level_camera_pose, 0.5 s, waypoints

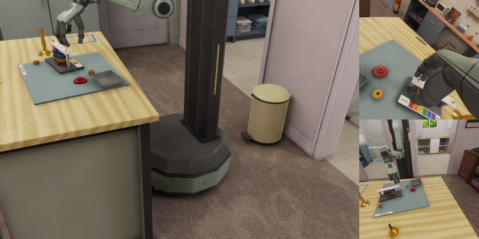R -469 529 1523, 5 100 -6, -79 0 -61, 43, tips 19 25 149, 31 86 150, 8 87 150, -14 49 79. Base. Camera 1418, 1 52 85, 100 -2 0
R383632631505600494421500439043t500500500i500500500m500500500r500500500 B500500500

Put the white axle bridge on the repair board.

R369631638504600494421500438036t500506499i500497499m500496499r500500499
